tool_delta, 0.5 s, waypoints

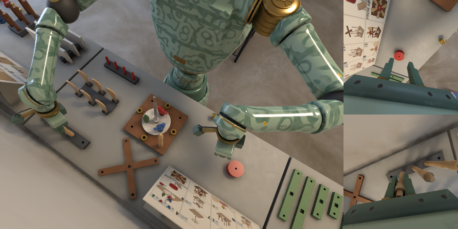R -400 696 236, -16 97 -17, -74 0 68, 18. L 204 603 142, 20 98 -10, 36 2 93, 38. Base. Camera 832, 4 92 40, 100 -5 0

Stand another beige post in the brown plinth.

R426470410509500464482 L500500500 B500500500
